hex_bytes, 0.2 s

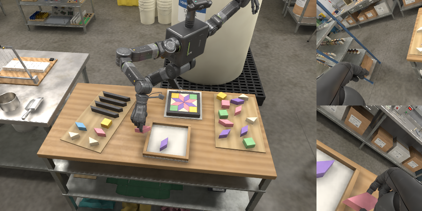R -94 996 882, 1 100 1, -25 1 -97, 17, tips 15 25 124, 15 69 125, 7 45 63, -10 43 56, -22 42 51. L 585 648 1615, 0 100 0, -67 0 74, 96, tips 15 12 123, 21 -106 124, 4 -106 125, -13 -107 122, -28 -104 102. Base. Camera 1100, -1 69 73, 100 1 0

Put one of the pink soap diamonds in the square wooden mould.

A138608107ED803786FAE8008008008008008008008008008008008008008008008037FB800800800800000800800800800800800800800800800800800800800800800800800
